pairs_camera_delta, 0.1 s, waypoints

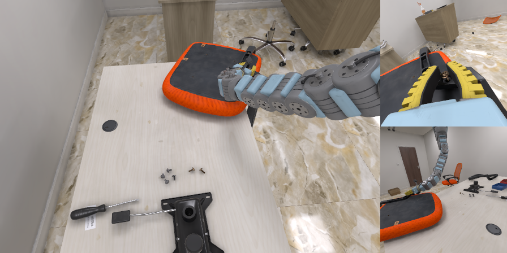R 302 -298 1179, 59 -43 68, 78 51 -35, 16. Base. Camera 854, -2 -63 -78

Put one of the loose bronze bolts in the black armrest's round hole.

position x=+1 y=+1 z=-1 rotation rx=+1.7 ry=-1.4 rz=+1.1 grip=-3 | base forward=+0 left=+0 turn_left=+0.0
